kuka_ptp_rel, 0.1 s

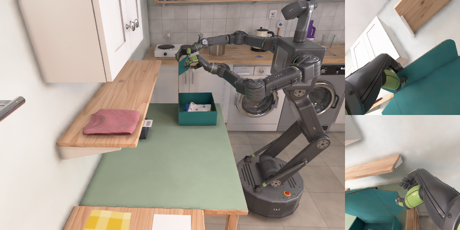R joints 91 50 -94 72 120 -19 30, 697 -220 1134, 29 79 -54, 96 -23 18, 32, tips 15 23 124, 21 70 125, 4 70 125, -12 70 121, -28 72 109. L joints 75 25 -84 96 -32 -73 94, 664 55 1180, 95 3 -32, -32 0 -95, 0, tips 15 -38 123, 21 -52 126, 4 -54 125, -13 -52 123, -27 -59 109. Torso joints 459. Base. Camera 668 1381 1625, 6 -86 -51, -100 -5 -3

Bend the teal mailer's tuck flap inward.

R: GRIP(32.0)
L: PTP_REL {A1 -0.70, A2 -0.17, A3 -0.47, A4 -0.41, A5 -2.24, A6 -0.23, A7 1.18}
L: SET_index({index_x -0.2, index_y 1.3, index_z -0.9})
L: SET_middle({middle_x 0.0, middle_y 1.9, middle_z -1.6})
L: SET_ring({ring_x -0.4, ring_y -1.1, ring_z -0.1})
